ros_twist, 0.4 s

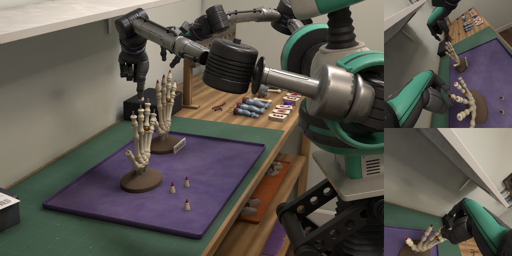R 458 -399 303, 27 -28 -92, 64 -66 39, 11, tips 15 29 124, 15 65 125, 6 44 74, -10 40 66, -21 39 60. L 535 -168 263, 0 0 -100, 0 100 0, 1, tips 15 -34 124, 16 -56 126, 6 -45 63, -10 -43 56, -22 -42 51. Base. Camera 489 1299 644, -6 -95 -31, -100 5 3

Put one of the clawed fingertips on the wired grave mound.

right_twist: {linear: {x: 0.000, y: 0.000, z: 0.000}, angular: {x: 0.00, y: 0.00, z: 0.00}}
right_gripper: {position: 0.011}
right_thumb: {thumb_x: 0.000, thumb_y: 0.000, thumb_z: 0.000}
right_index: {index_x: 0.000, index_y: 0.000, index_z: 0.000}
right_middle: {middle_x: 0.000, middle_y: 0.000, middle_z: 0.000}
right_ring: {ring_x: 0.000, ring_y: 0.000, ring_z: 0.000}
right_little: {little_x: 0.000, little_y: 0.000, little_z: 0.000}
left_twist: {linear: {x: 0.000, y: -0.002, z: -0.012}, angular: {x: -0.03, y: -0.05, z: 0.00}}
left_gripper: {position: 0.000}
left_thumb: {thumb_x: 0.000, thumb_y: 0.000, thumb_z: 0.000}
left_index: {index_x: 0.000, index_y: 0.000, index_z: 0.000}
left_middle: {middle_x: 0.000, middle_y: 0.000, middle_z: 0.000}
left_ring: {ring_x: 0.000, ring_y: 0.000, ring_z: 0.000}
left_little: {little_x: 0.000, little_y: 0.000, little_z: 0.000}
cmd_vel: {linear: {x: 0.000, y: 0.000}, angular: {z: 0.000}}
